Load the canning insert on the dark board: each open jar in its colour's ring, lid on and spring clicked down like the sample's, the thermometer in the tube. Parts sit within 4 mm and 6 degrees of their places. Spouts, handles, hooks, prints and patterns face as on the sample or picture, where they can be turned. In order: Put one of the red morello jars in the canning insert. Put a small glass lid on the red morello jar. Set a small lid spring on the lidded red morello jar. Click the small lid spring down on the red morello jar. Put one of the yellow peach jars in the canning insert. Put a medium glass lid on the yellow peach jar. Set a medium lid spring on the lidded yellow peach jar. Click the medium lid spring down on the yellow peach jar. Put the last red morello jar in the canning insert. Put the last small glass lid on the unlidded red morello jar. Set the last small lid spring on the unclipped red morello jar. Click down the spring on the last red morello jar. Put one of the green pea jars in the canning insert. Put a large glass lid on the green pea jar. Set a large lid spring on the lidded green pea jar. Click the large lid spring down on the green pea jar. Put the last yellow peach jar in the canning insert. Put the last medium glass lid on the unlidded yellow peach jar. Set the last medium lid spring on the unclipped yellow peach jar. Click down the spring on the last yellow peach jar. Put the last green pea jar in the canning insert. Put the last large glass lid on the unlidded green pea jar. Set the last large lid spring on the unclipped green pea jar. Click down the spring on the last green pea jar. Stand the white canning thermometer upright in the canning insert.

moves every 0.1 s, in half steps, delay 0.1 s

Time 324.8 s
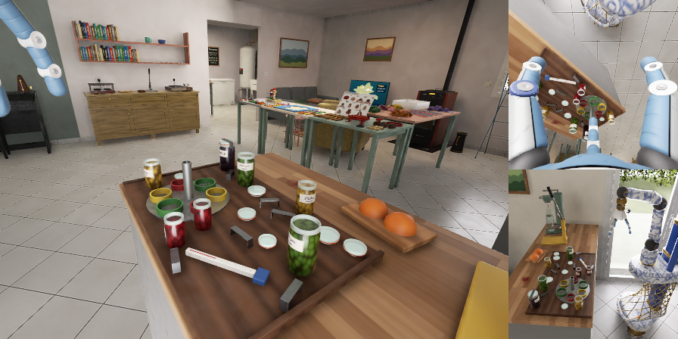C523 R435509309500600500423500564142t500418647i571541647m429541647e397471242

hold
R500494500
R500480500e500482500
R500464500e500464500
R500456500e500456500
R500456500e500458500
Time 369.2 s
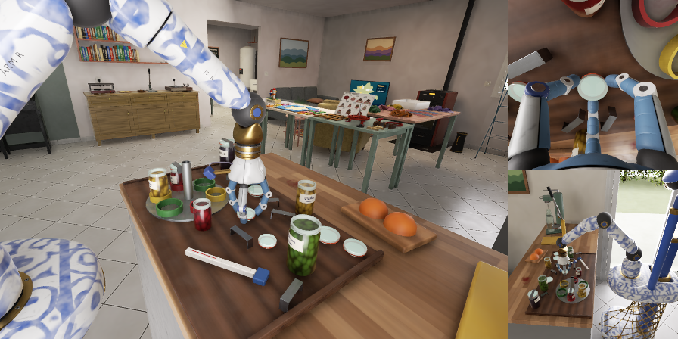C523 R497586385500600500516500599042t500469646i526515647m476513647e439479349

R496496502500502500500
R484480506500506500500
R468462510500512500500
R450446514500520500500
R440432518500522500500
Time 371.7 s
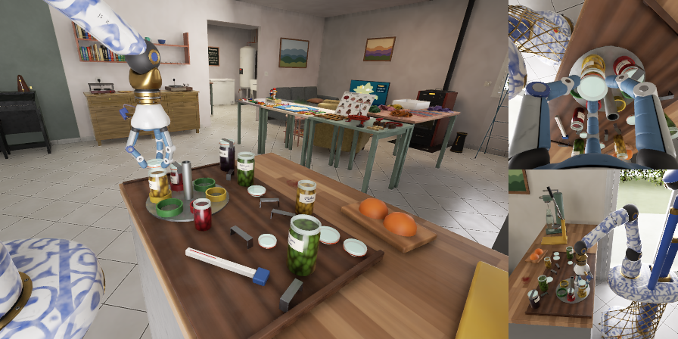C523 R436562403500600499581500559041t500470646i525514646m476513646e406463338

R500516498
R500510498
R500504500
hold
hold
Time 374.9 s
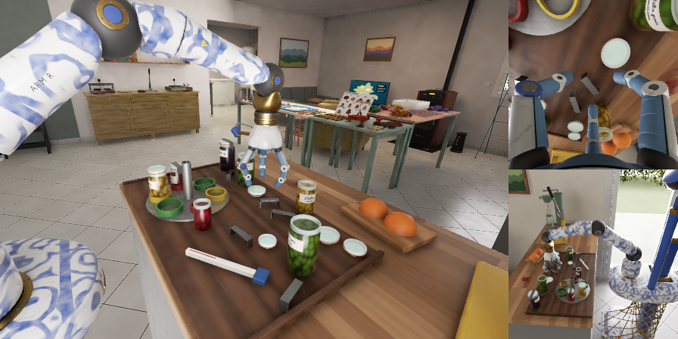C523 R508572403499600499586502550069t500457646i537521646m463521647e444491359

R508510500
hold
hold
R500500500
hold
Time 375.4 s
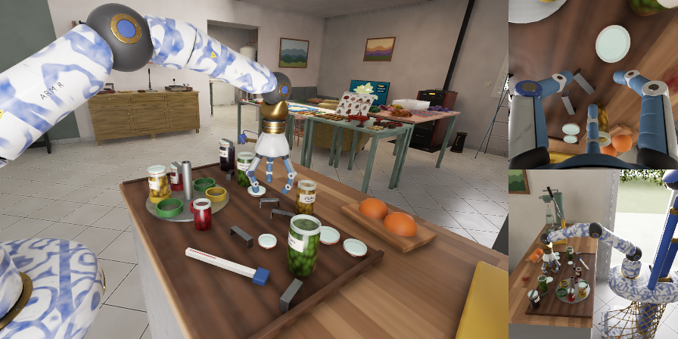C523 R512576403500600499587501550069t500457646i537521646m463521647e447494360

hold
R500518500
R500536502
R500538502
R500530500t500502500i498499500m503499500
R500520500t500505500i496498500m505498500
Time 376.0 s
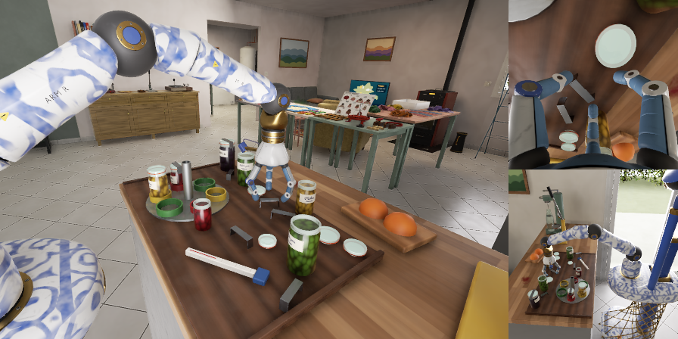C523 R512583404500600499587501550069t500457646i537521646m463521647e448496361

R500510500
Rt500501500i498499500m502499499
R500500500t500505499i494496499m507496498
Rt500506499i492495498m508495498
hold
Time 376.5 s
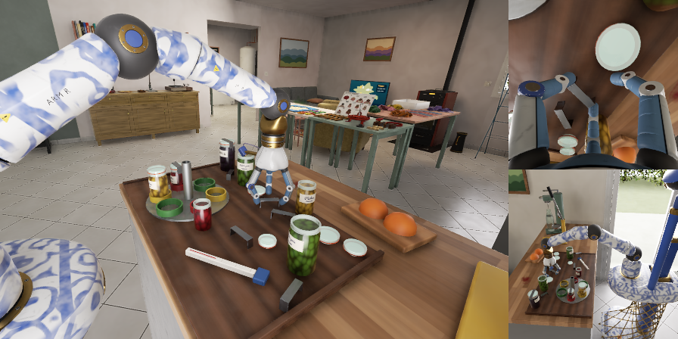C523 R512585404500600499587501550056t500463646i529517646m469519646e448497362

Rt500506499m506494499
Rt500504499i500500501m503495499
R500496500t500503500i502501501m502495500
R496480500500502500500t500502500i503502501m501495500
R488460500500506500500t500502500i503502501m500496500
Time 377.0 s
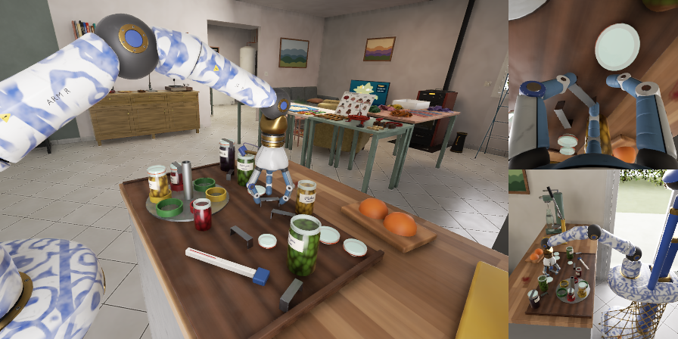C523 R512584404500600499587501550054t500463647i527516646m469520647e448497361

R470440500500512500500t500502500
R452424500500520500500i502501500m501498499
R442420502500524500500t500501499
R438422502500526500500
R434426502500526500500t500501500
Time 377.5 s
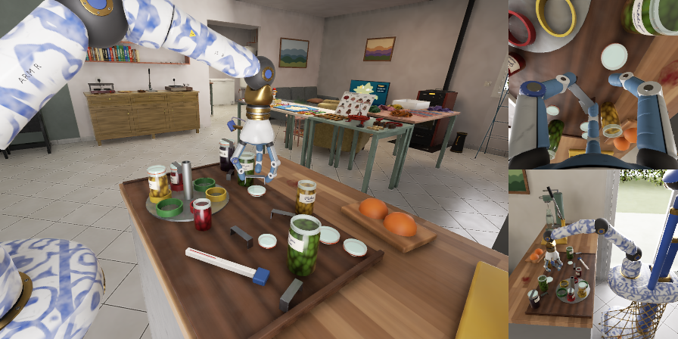C523 R500566404500600500594500535057t500462647i530517646m468519647e438485358

R432430502498528502500t500503500i499499500m503497500
R426446504498530502500t500506499i496498499m506496499
R420464506500534500500
R418482504500534500500t500504499i498499500m504496499
R418494502498534502500t500503499i501500500m502496499
